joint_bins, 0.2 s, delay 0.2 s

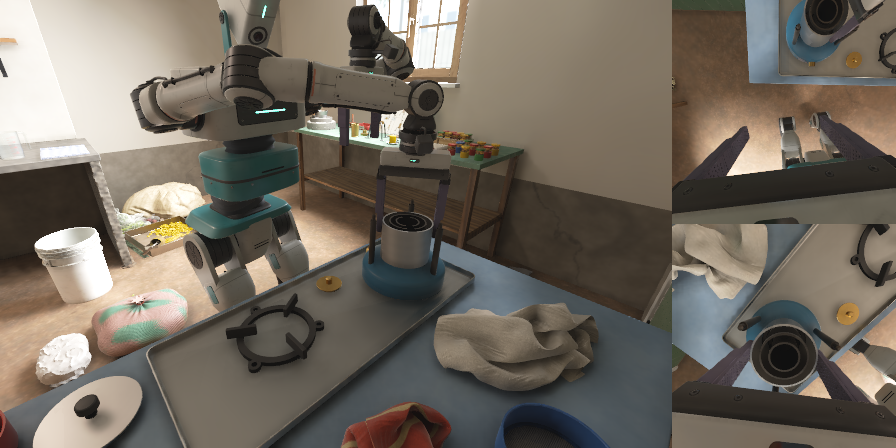R joints 103 -3 -113 48 -64 82 -69, 572 -6 128, -1 0 -100, -91 -42 1, 105. L joints 112 37 -80 113 116 -103 81, 350 127 278, 0 0 -100, 0 -100 0, 128. Torso joints 333. Camera 834 -571 422, -57 70 -43, 78 63 0

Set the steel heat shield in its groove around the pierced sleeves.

128 128 128 128 128 128 127 243 128 128 128 128 128 128 128 255 128
